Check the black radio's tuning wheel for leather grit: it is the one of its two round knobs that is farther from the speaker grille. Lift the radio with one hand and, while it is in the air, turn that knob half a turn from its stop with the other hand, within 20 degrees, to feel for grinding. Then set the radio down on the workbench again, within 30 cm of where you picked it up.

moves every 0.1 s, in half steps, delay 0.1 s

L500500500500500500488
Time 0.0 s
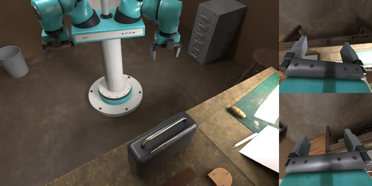C549 R418631420500600501597500523094 L531631423500600500597500524094

L501498491498502499500
L500496477497506498479
L498492452493514496500
L496488428488522493483
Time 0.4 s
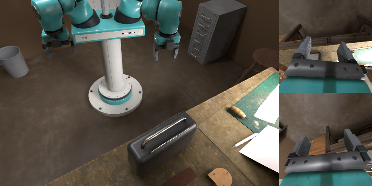C549 R418631420500600501597500523094 L531631419501600498598499521069

L495486414485526489500
L497484410484526488484
L495484409481528489500
L495486414481528489484
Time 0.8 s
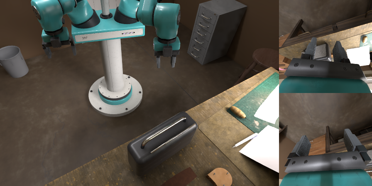C549 R418631420500600501597500523094 L530627400507599487600493502044

L496488415483530490500
L496488419483530490500
L496488424481528489500
L496490428481528489500
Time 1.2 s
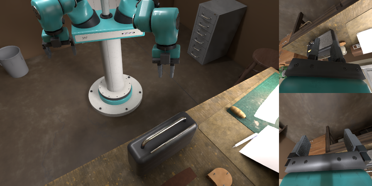C549 R418631420500600501597500523094 L529625383510596472597485481031

L496492431481528489500
L496492435483528490500
L496494440483528490500
L496494442481528489500
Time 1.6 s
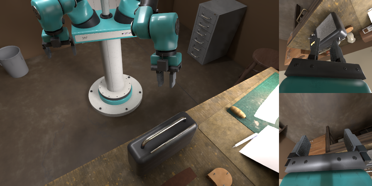C549 R418631420500600501597500523094 L528623368510590458590474464031

L496496447481530489500
L496498451483530490500
L497498454483528490500
L495498458483528490500
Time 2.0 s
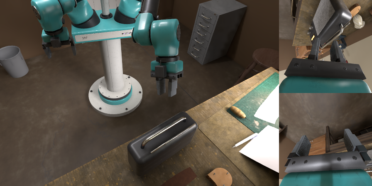C549 R418631420500600501597500523094 L527622357506583445577461450031

L494500462483528490500
L497500466483528490500
L497504470481528489500
L495502474481528489500
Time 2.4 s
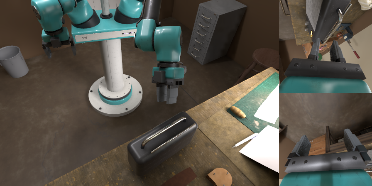C549 R418631420500600501597500523094 L526622348500576435562449440031

L494504478484526491500
L497504482486524492500
L500504488490518494500
L500502493493512496500
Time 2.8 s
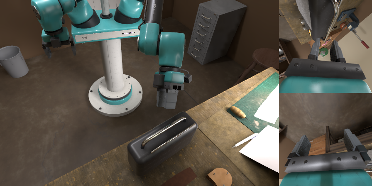C549 R418631420500600501597500523094 L525623344491568427546438437031

L499502497497506498500
L500500500
hold
hold
R501500498500500500490 L498502499
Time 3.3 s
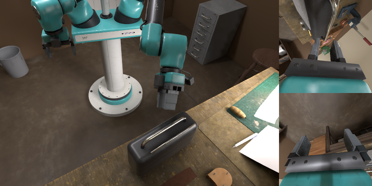C549 R418631420500600501597500523094 L525623344489566426543436436031

R511504490499502497500 L501506494498500499500
R523510476498504492484 L504512486495500497500
R544518456496508484500 L504522472492500493500
R560522437494512478489 L502530462491500492500
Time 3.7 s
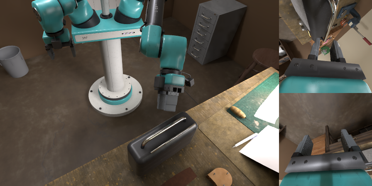C549 R421632418503600500598497521075 L526624342490565425542434437031

R570526427496514475500 L500532456491500495500
R573526427497514470489 L498528460
R574526425495514469500 L499526467
R575526423493516468489 L499520474
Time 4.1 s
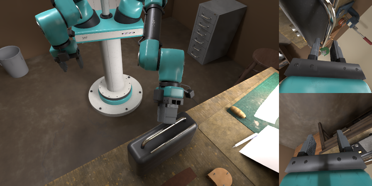C549 R435637403521598496597480512055 L526631334492562422539430441031

R574524425493516468500 L498514483
R570522427491516467500 L497508489498500499469
R566520430491516467500
R563518432491518467500
